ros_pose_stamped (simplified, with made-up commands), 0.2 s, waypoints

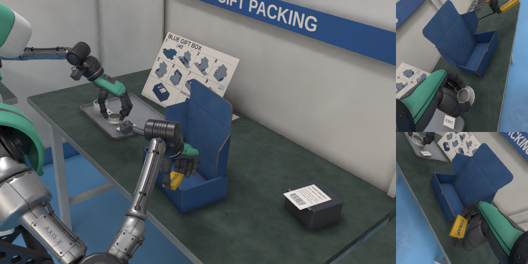R 454 -192 169, 0 1 -100, 82 58 0, 54, tips 15 12 124, 21 81 125, 4 82 125, -12 76 122, -28 77 109. L 455 192 170, 1 1 -100, -82 57 0, 35, tips 15 -21 124, 21 -71 125, 4 -72 126, -12 -64 122, -28 -67 109. Base. Camera -11 -956 817, 50 71 -49, 84 -54 6
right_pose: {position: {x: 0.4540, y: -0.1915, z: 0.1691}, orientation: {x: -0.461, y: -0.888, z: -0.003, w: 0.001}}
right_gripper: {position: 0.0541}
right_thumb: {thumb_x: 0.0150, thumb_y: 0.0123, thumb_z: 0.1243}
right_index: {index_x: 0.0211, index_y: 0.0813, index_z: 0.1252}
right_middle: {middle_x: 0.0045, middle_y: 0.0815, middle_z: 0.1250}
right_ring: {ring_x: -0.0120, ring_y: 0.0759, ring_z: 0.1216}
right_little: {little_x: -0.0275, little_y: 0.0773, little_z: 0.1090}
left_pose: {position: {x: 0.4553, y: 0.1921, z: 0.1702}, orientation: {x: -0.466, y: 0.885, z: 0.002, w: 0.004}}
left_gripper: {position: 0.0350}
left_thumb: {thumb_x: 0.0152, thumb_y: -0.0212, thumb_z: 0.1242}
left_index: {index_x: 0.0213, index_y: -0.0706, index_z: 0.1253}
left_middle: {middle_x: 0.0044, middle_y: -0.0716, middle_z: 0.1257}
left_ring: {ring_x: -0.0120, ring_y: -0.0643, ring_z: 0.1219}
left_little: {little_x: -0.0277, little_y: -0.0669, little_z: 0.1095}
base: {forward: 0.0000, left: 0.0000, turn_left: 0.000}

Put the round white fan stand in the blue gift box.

right_pose: {position: {x: 0.4540, y: -0.1888, z: 0.1696}, orientation: {x: -0.461, y: -0.888, z: -0.001, w: 0.000}}
right_gripper: {position: 0.0397}
right_thumb: {thumb_x: 0.0152, thumb_y: 0.0283, thumb_z: 0.1223}
right_index: {index_x: 0.0202, index_y: 0.0712, index_z: 0.1244}
right_middle: {middle_x: 0.0047, middle_y: 0.0746, middle_z: 0.1236}
right_ring: {ring_x: -0.0120, ring_y: 0.0762, ring_z: 0.1216}
right_little: {little_x: -0.0275, little_y: 0.0771, little_z: 0.1090}
left_pose: {position: {x: 0.4554, y: 0.1947, z: 0.1696}, orientation: {x: -0.466, y: 0.885, z: 0.000, w: 0.003}}
left_gripper: {position: 0.0201}
left_thumb: {thumb_x: 0.0154, thumb_y: -0.0350, thumb_z: 0.1213}
left_index: {index_x: 0.0206, index_y: -0.0624, index_z: 0.1234}
left_middle: {middle_x: 0.0041, middle_y: -0.0662, middle_z: 0.1239}
left_little: {little_x: -0.0276, little_y: -0.0674, little_z: 0.1094}
base: {forward: -0.0008, left: -0.0192, turn_left: -0.023}
